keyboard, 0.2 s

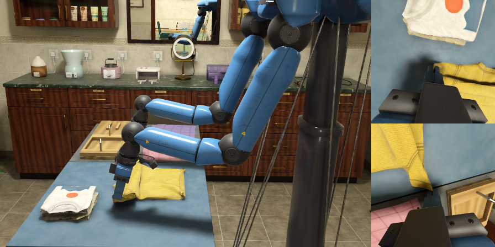R -222 597 1485, -24 97 0, -97 -24 -2, 2. L -214 596 1103, -25 97 0, -2 0 100, 4. Base. Camera 644, 1 30 95, 100 -2 0

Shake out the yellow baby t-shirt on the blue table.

R> d13 r1 w5 x1 L> d13 w3 B 13 5 0.0
